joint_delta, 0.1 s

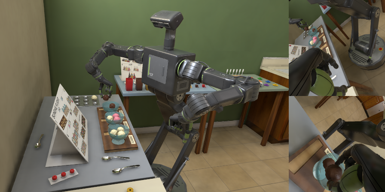R joints 82 82 -99 121 115 -85 -136, 262 -301 141, 16 24 -96, -96 27 -9, 24, tips 16 19 124, 15 72 126, 7 45 62, -10 42 56, -22 42 51. L joints 116 83 -119 93 -51 97 76, 333 417 233, 0 0 -100, 41 91 0, 28, tips 15 -17 124, 16 -77 125, 6 -44 74, -10 -40 66, -21 -39 59. Torso joints 467. Base. Camera 989 891 722, -62 -69 -38, -76 64 8

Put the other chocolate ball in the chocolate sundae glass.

R532426449526479496478485t501512498i502487497m500500500r500499500l501499501 L499500499500500499499499t500500500i500500500m500500500r500500500l500500500 B500500500
